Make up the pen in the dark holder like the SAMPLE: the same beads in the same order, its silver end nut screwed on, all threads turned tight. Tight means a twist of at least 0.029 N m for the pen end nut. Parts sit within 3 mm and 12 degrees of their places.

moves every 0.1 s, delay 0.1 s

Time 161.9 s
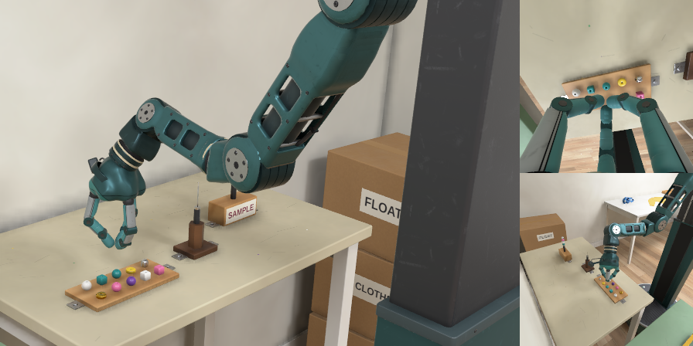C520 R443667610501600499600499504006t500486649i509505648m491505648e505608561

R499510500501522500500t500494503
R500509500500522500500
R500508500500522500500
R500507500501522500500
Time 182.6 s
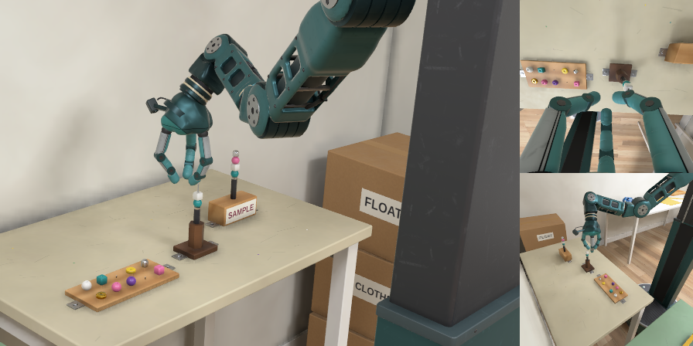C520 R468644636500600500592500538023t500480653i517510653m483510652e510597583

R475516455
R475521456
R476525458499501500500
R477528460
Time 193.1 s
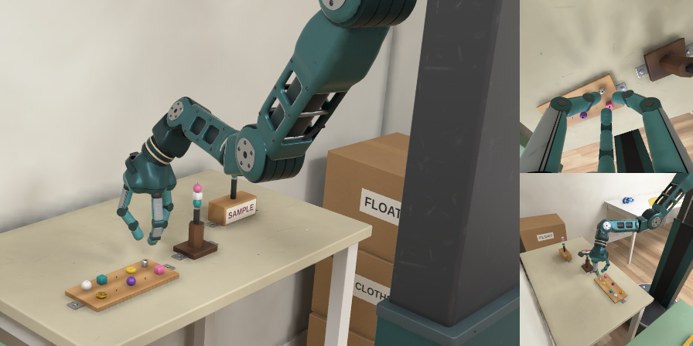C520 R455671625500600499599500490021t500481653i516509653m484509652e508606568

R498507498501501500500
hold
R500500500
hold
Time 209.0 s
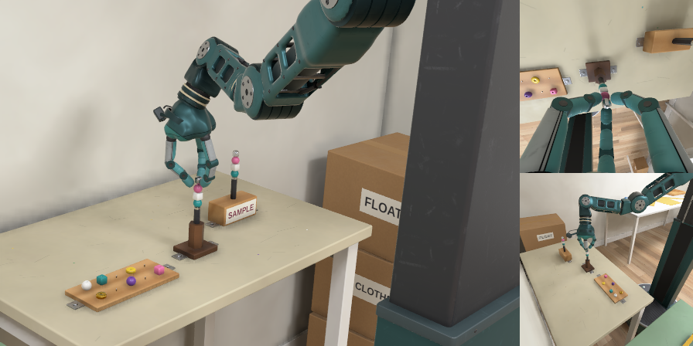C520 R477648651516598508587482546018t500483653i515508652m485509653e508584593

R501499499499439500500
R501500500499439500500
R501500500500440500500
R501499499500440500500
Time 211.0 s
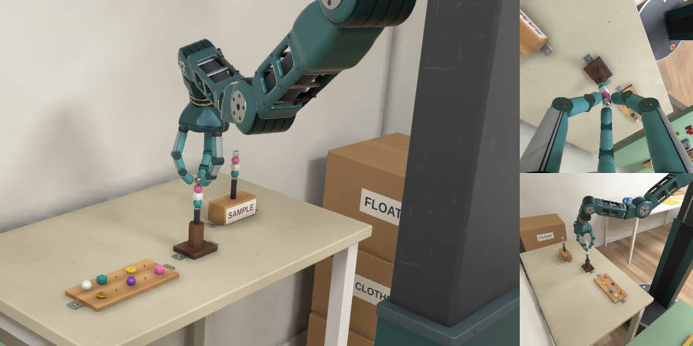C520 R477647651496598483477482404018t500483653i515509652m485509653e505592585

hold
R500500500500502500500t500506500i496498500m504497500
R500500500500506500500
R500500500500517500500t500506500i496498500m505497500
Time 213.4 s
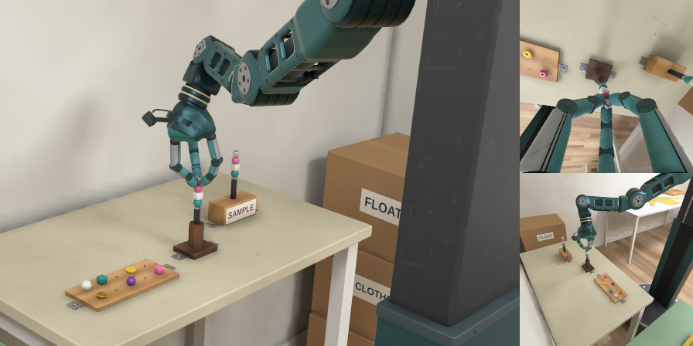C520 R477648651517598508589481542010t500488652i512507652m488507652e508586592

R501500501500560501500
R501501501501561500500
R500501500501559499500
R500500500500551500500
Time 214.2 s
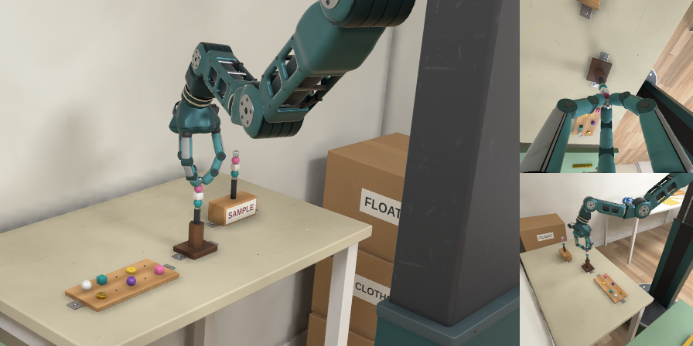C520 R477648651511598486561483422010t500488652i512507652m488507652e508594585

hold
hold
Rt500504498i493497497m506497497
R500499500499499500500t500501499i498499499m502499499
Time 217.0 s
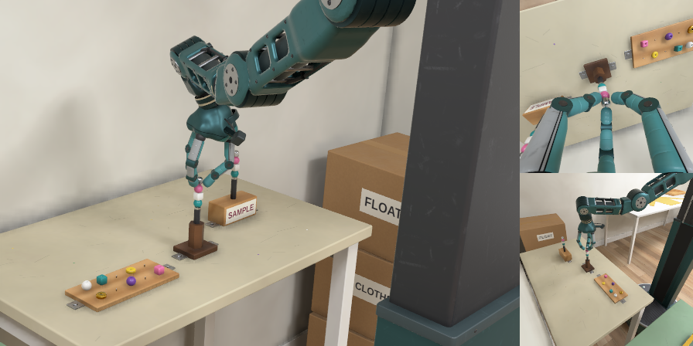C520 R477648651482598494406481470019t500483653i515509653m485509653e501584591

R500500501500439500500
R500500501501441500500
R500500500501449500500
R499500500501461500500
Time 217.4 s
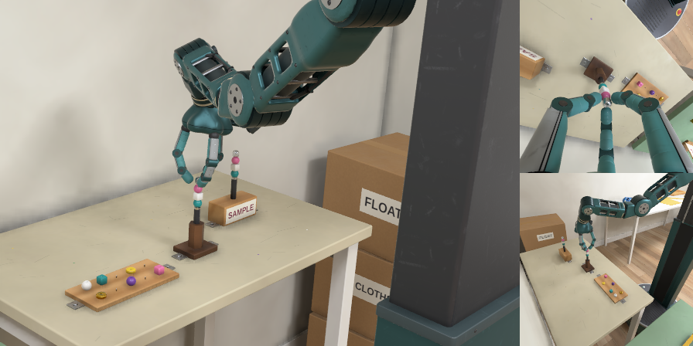C520 R477648651491598484451482415019t500483653i515509653m485509653e504589587

R500500500500477501500
hold
R500500500
hold
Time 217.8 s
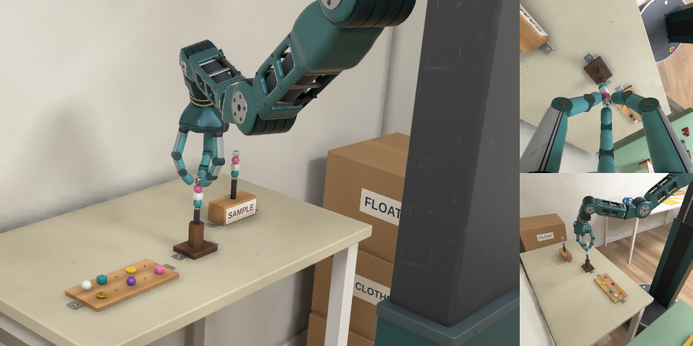C520 R477648651495598482477481404019t500483653i515509653m485509653e505592586

Rt500503500i497498500m503498500
R500500500500502500500t500505500i495497500m505497500
R500500500500506500500t500505500
R500500499500518500500t500505500i495497500m505497500
R501500499500531500500t500502499i496498498m504498498
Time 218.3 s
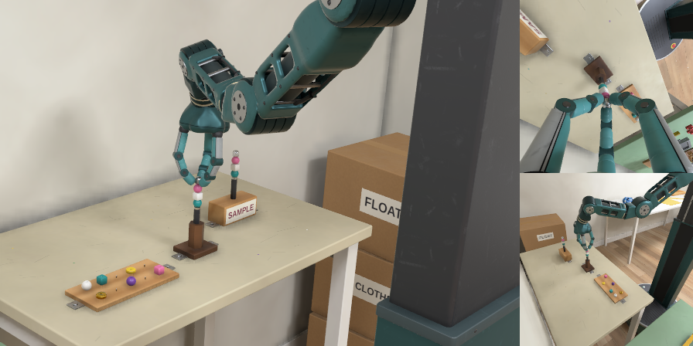C520 R477648651494598482471481406012t500486653i512507653m488507653e505592586

R501501499500545499500t500505497i492496495m508496495
R501501499500554499500t500506496i491495494m509495494
R500500499500559500500
R500500499500561500500
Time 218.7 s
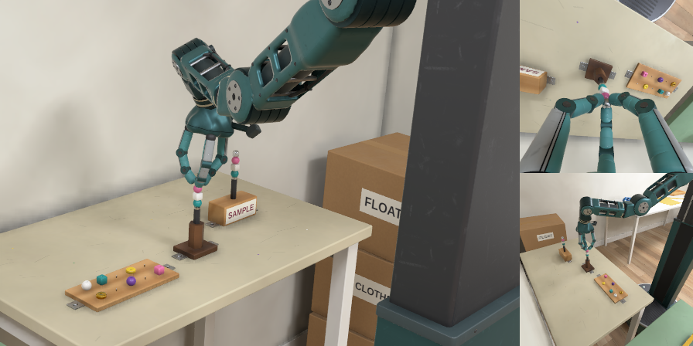C520 R477648651485598490419482445010t500487652i511507652m489507652e503588588

R500500499500561500500
R500499499499561500500
R500499499499561500500
R500500499500560500500
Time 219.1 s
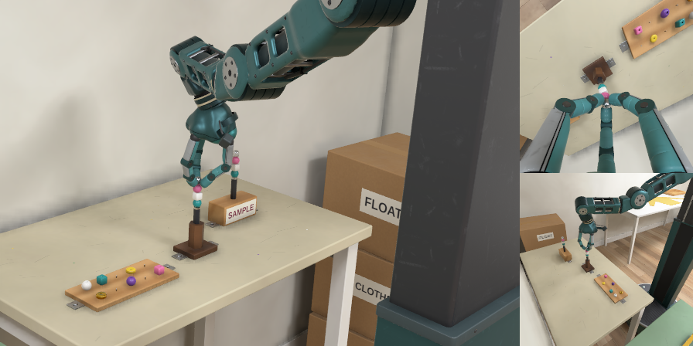C520 R477648651483598507410481538010t500487652i511506652m489507652e500577595

R500500499500560500500
R500500499499561500500
R499499500499561500500
R499500500500561500500
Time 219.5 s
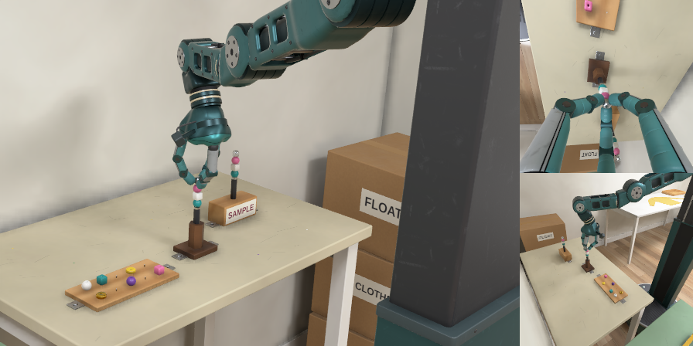C520 R477648651493598517461481590010t500487652i511506652m489507652e501572598

R499500500500561500500
R499500500500560500500
R499500501500560501500
R500500501500561501500
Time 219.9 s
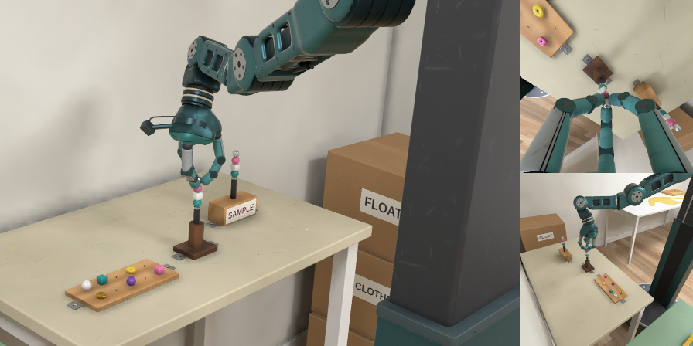C520 R477648651511598516553481582010t500487652i511506652m489507652e506579596

R500500501500561500500
R500500501500561500500
R500500501500560500500
R500501501500561500500
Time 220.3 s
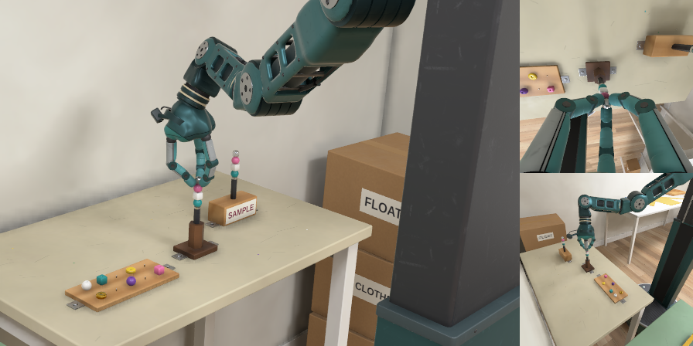C520 R477648651519598501598481511010t500487652i511506652m489507652e508588591

R500501501501560500500
R501500500501558500500
R500500500501551500500
R500500501501540500500
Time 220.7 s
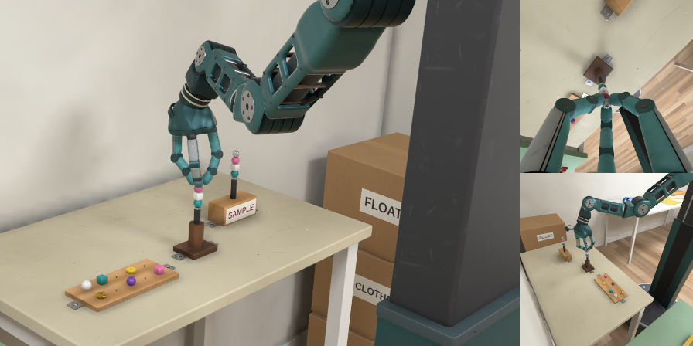C520 R477648651514598488575482436010t500487652i511506652m489507652e509593586

R499500500500523500500
R500500500500508500500
hold
hold
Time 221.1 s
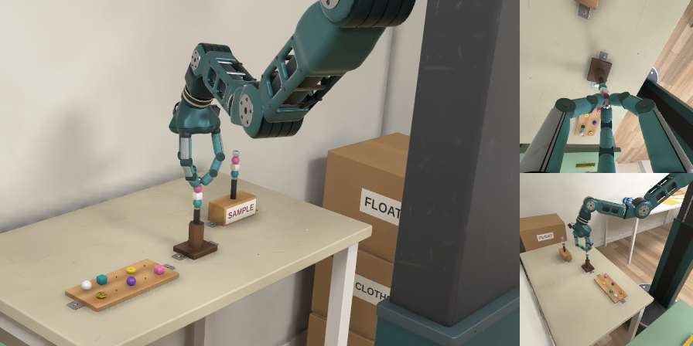C520 R477648651511598486560482422010t500487652i511506652m488507652e508593586

hold
Rt500504498i494497497m506496497
R500500499500499500500t500501499i498499499m502499499
R500499499500498500500t500499500i501500500m499500500
R500499500500495500500t500499500i501501500m499501500
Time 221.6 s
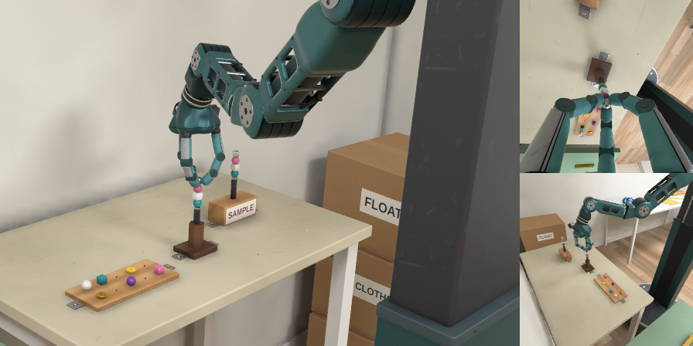C520 R477648651511598486561482423011t500486652i512507652m488507653e508593586

R500500500500483500500t500498500i502501500m498501500
R500500500500469500500t500498500i502501500m498501500
R500500499500455500500t500498500
R499500498500445500500
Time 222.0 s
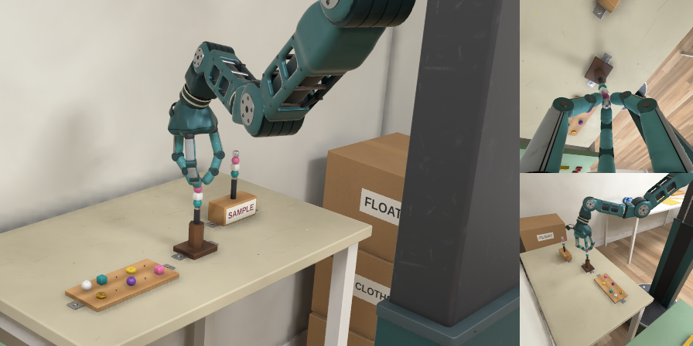C520 R477648651516598491587481454016t500484652i514508653m486508653e509592587

R499500499500441500500t500499500i501501500
R500499499500440500500
R500499499499440500500
R501500499499439500500
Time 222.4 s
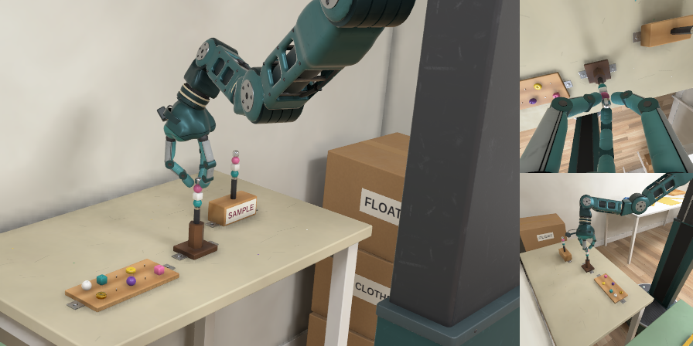C520 R477648651518598507591481536018t500483652i515509653m485508653e508586592

R501500500499439501500
R501500499499439501500
R501499500500440500500
R501499499500440500500
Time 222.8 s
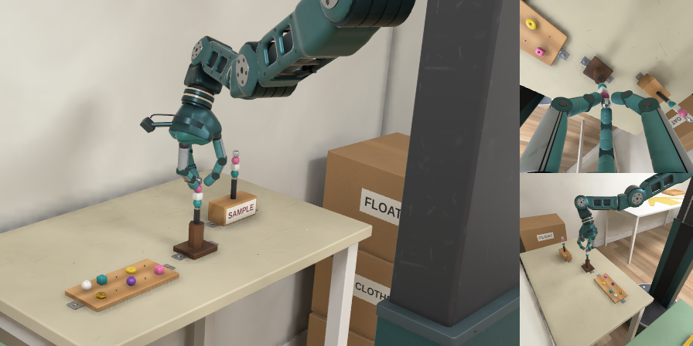C520 R477648651507598517540482590018t500483652i515509653m485509653e506579596

R500499499500439500500
R500500499500439500500
R501500500500440499500
R501500500500440499500
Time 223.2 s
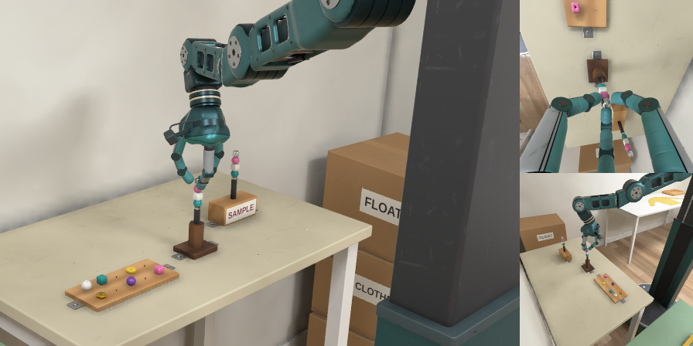C520 R477648651492598517457481588018t500483652i515509653m485509653e502573598

R500499501500439500500
R500500501500439500500
R500500501500439500500
R499500501500440499500
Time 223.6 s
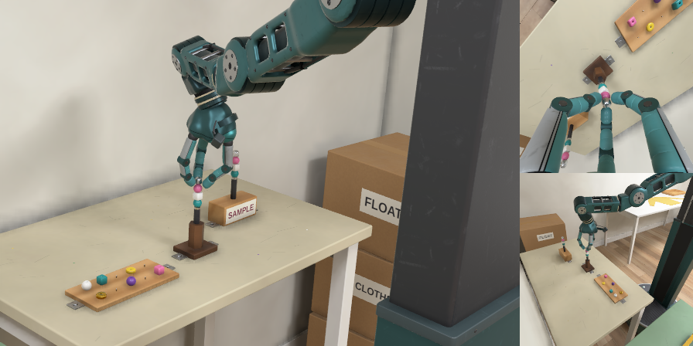C520 R477648651481598502403481513018t500483652i515509653m485509653e501579594

R499500501501439499500
R499500500501439500500
R500501500500440500500
R500500501500441500500
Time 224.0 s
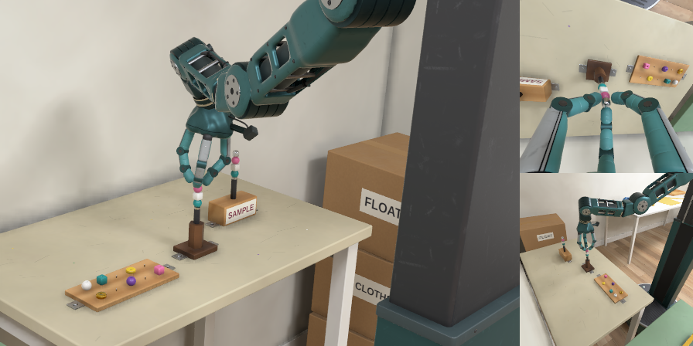C520 R477648651486598487428481433018t500483652i515509653m485509653e503588588

R500500501500449500500
R500501500501461500500
R499500500501478501500
hold
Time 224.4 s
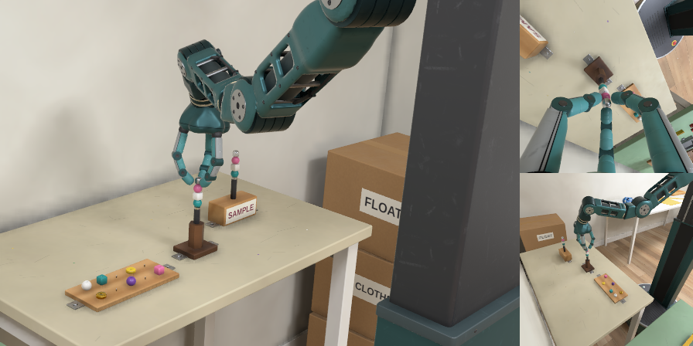C520 R477648651495598483474482405018t500483652i515509653m485509653e505591586

R500500500500499500500
hold
hold
R500499500500502500500t500502501i497498500m503498500
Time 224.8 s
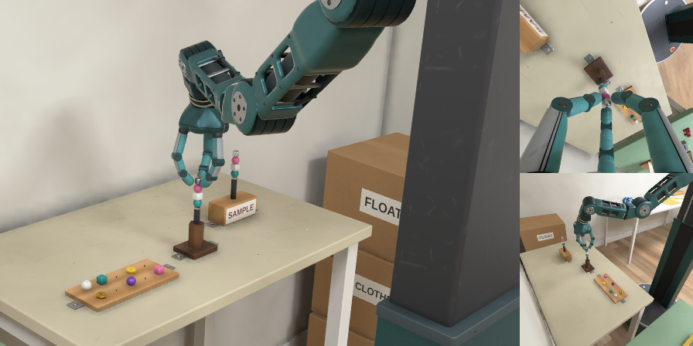C520 R477648651496598483477482404018t500483652i515509653m485509653e505592586

R500499499500506500500t500504501i495497500m505497500
R500500499500517500500t500505500
R500501499500531500500t500506499i495497499m505497499
R501500499499545500500t500503498i496498498m504498498
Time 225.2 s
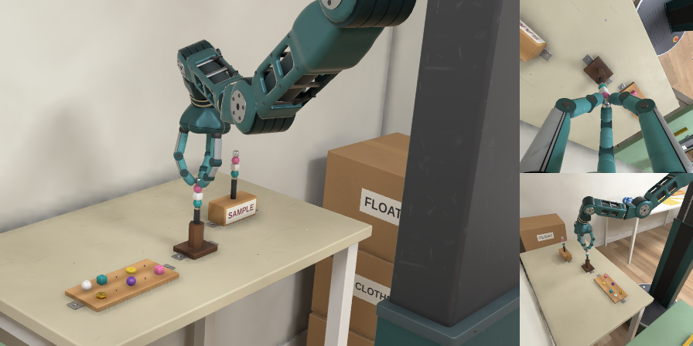C520 R477648651491598484454482413011t500486653i512507653m488507654e504591586

R501501499499555500500t500506497i492495495m508495495
R501500499500559500500t500507496i490495494m510494494
R501500499500560499500i491495495
R500500499500561499500m509495495
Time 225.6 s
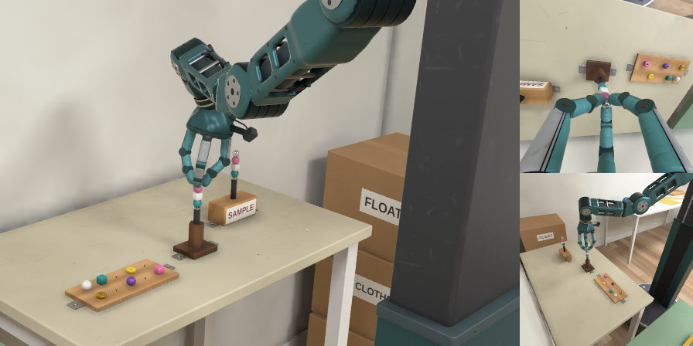C520 R477648651482598495405481474010t500487653i511506652m489506653e502584590

R500500499500561500500
R500500499500560500500
R500500499500560500500
R499500499499560500500
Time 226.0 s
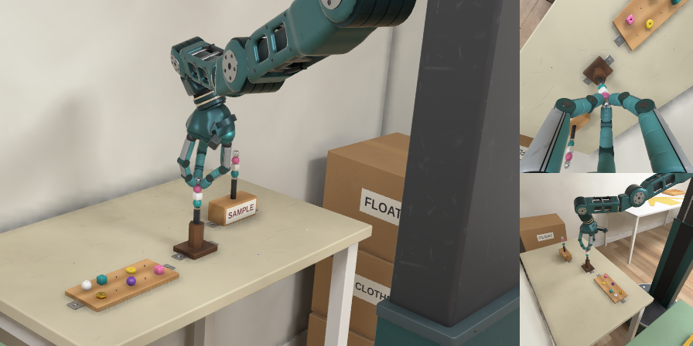C520 R477648651484598509414481547010t500487652i511506652m489506653e500577595

R499500499499561500500
R499499500500561500500
R499500500500561500500
R499500500500561500500
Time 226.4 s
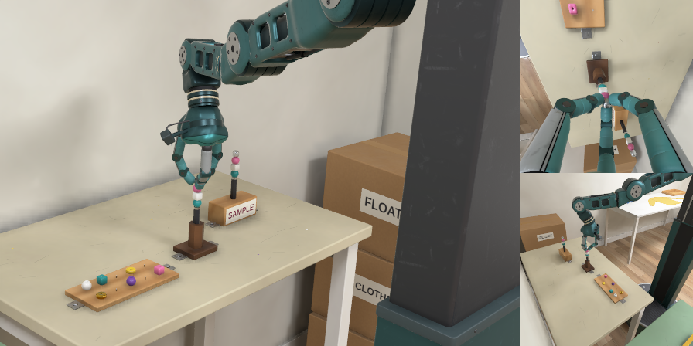C520 R477648651497598518481481596010t500487652i511506652m489506653e501571599

R500500501500561501500
R500500501500560501500
R500500501500561500500
R499500501500561500500
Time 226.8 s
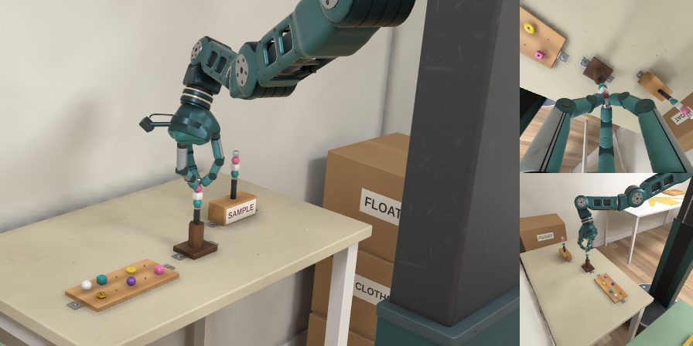C520 R477648651514598513570481569010t500487652i511506653m489506653e506581595

R499500501500561500500
R500500501501560500500
R501501501501560500500
R500501500501560500500
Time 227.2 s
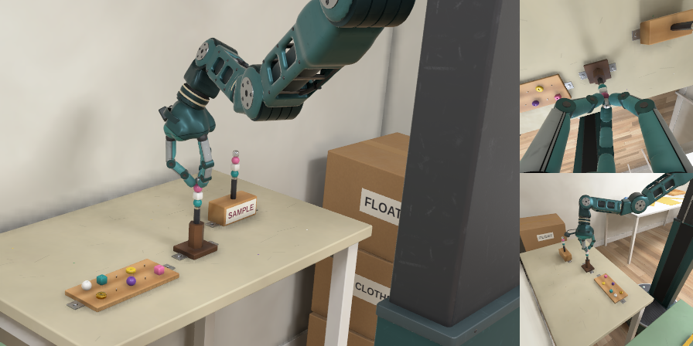C520 R477648651519598500598481501010t500487652i511506653m489506653e508587591

R500500500500559500500
R500500501501551500500
R500500501501539500500
R500500500501523500500
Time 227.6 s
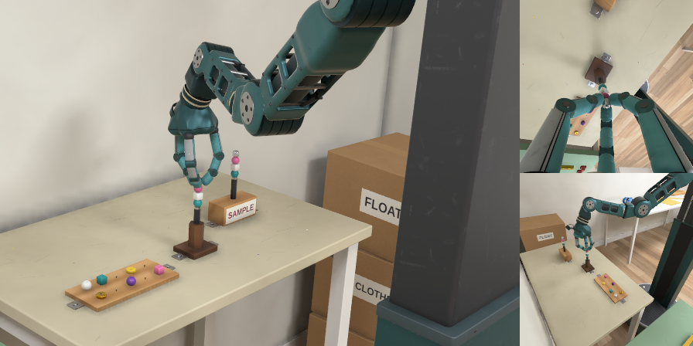C520 R477648651512598486566482427010t500487652i511506653m489506653e508593586

hold
R500500499500501500500
hold
Rt500505498i494496496m507496496
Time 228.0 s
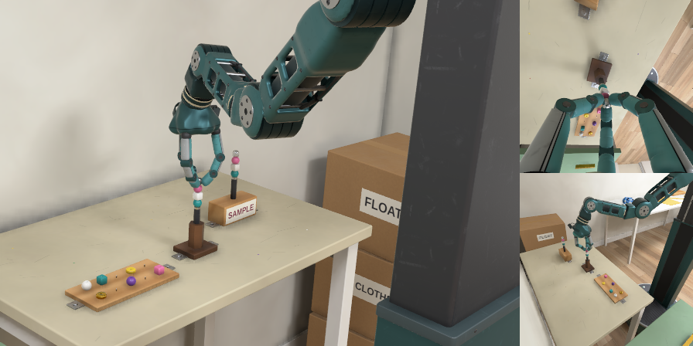C520 R477648651511598486560482422010t500487652i511506653m489506653e508593585

Rt500502499i498499499m502499499
Rt500499500i501500500m499500500
R500499500500498500500t500499500m499501500
R500500500500494500500t500498500i501501500m498501500
R500500500500483500500t500498500i502501500m498501500
R500500499500470500500t500497500i503501500m498501500
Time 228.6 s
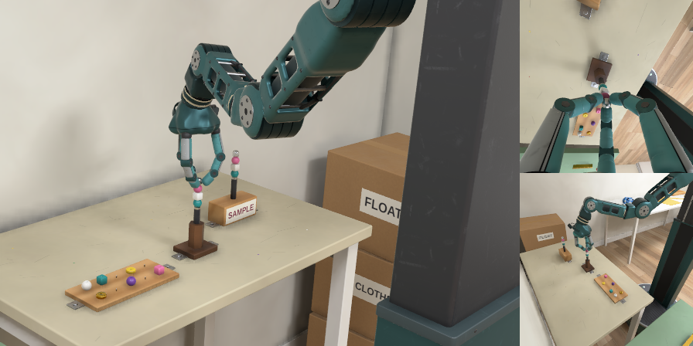C520 R477648651512598487565482427014t500484653i513507653m487507653e509593586

R500500499500455500500t500498500m498501500
R500500498499445500500
R499499499500441500500
R499499500500439500500
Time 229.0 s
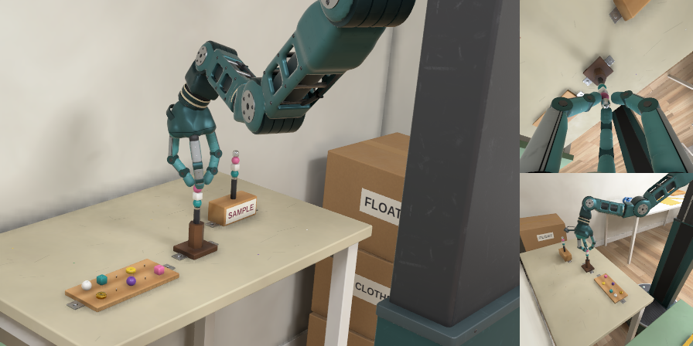C520 R477648651518598497597481483019t500482653i515509653m485509653e509590589

R500500499500439500500
R501500499499439500500
R501500499499440500500
R501499500499439501500
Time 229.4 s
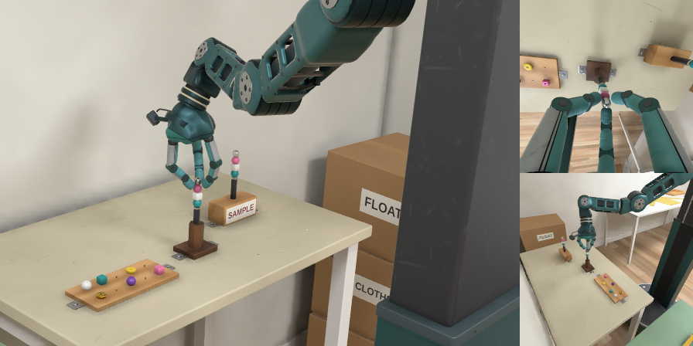C520 R477648651515598512575481564019t500482653i515509653m485509653e507582595

R501500499499439500500
R501499499500440500500
R500499499500440500500
R501500500500439500500
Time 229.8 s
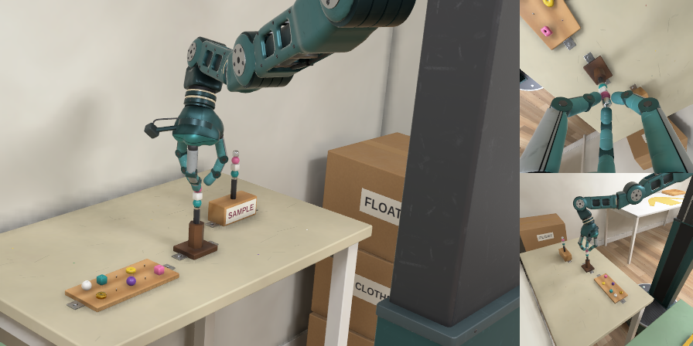C520 R477648651502598519509481598019t500482653i515509653m485509653e504575598

R501499501500439500500
R500500500500440500500
R499500500500440499500
R500500500500440499500
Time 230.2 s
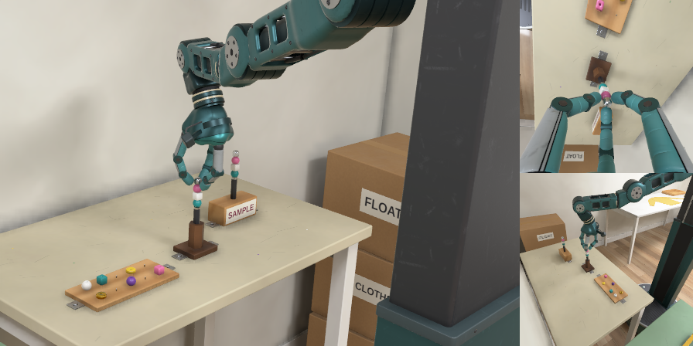C520 R477648651486598513431481570019t500482653i515509653m485509653e501573598

R500500501500439500500
R500501501500439500500
R500500501501439500500
R499500501501440500500
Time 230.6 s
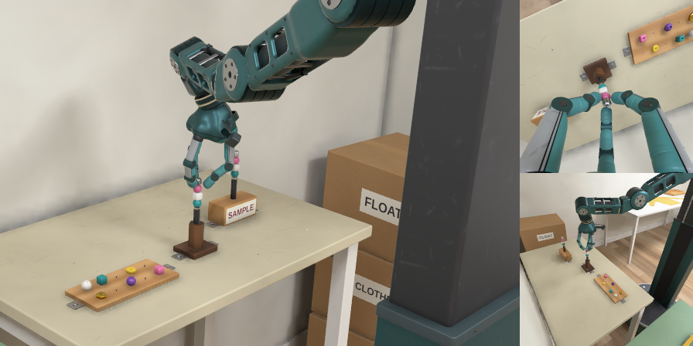C520 R477648651481598496404481481019t500482653i515509653m485509653e502584591

R499500500500439500500
R499500500500441500500
R500500500501449500500
R500500501501461500500
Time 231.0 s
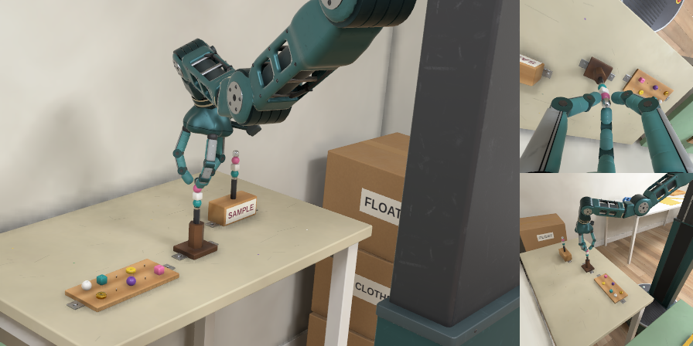C520 R477648651489598484444481420019t500482653i515509653m485509653e504589587

R500500500501478500500
R500501500500492500500
hold
hold
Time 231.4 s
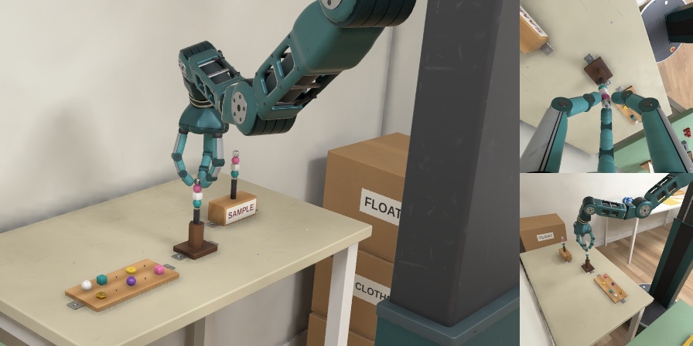C520 R477648651496598482477482404019t500482653i515509653m485509653e505592586

R500500500500502500500t500504500i497498500m503498500
R501500499500506500500t500506500i495497500m505497500
R501499499500518500500
R501500499500531500500t500506499i495497499m506497499
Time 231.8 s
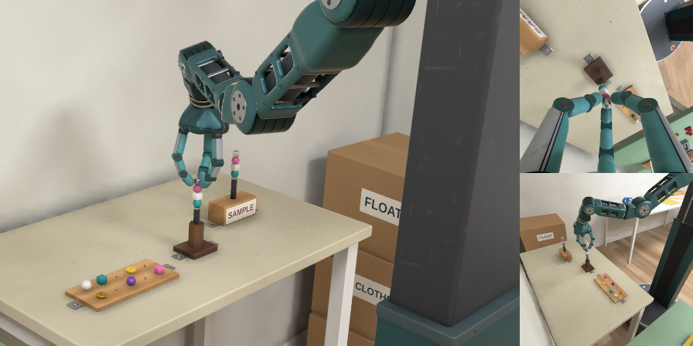C520 R477648651495598482471482406013t500486653i513507653m487507653e505591586

R500500499500545500500t500503498i495497497m505497497
R500500499500554500500t500508496i489494494m511494494
R501500499500559500500t500512494i484491490m516491490
R501500499500561500500t500512493i484491490m516491490
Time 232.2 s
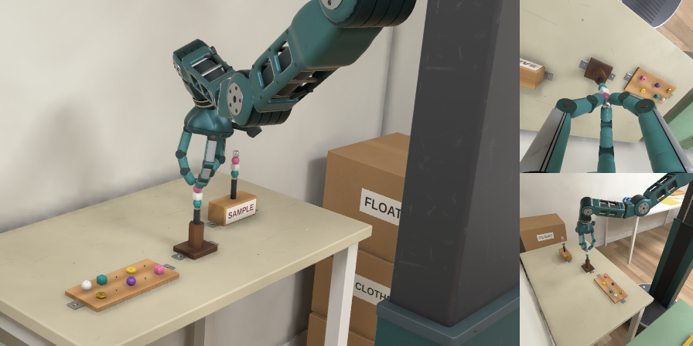C520 R477648651484598490419481445010t500487653i512507653m489506653e502587589

R500500499500561500500
R500499499499561499500t500511494
R500499499499560500500
R500499499500560500500
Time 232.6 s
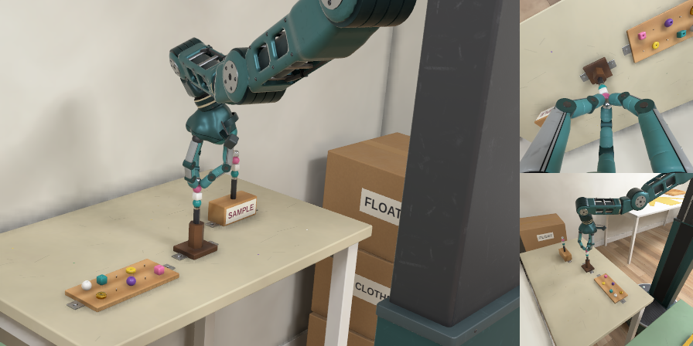C520 R477648651482598505406481528009t500488652i511507653m489506653e500577595

R499500499500561500500
R499500499499561500500
R500500500499561500500
R500500500500560500500
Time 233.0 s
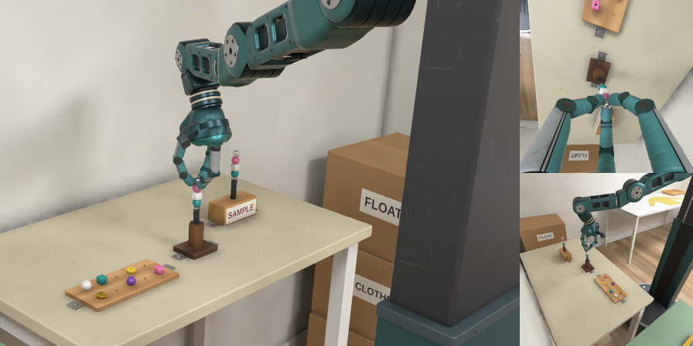C520 R477648651493598517461481590009t500488652i511507653m489506653e501570599

R499500500500560500500
R499500500500561500500
R499500501500561500500
R499500501500561501500
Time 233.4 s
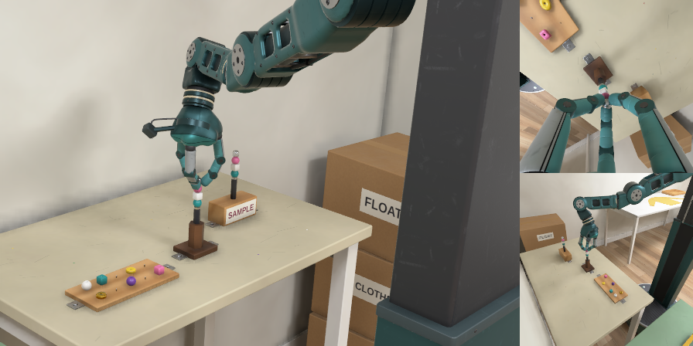C520 R477649651509598516544481588009t500488652i511506653m489506653e505579596

R500500501500560501500
R500500502500560500500
R500500502501560500500
R500500502501561500500
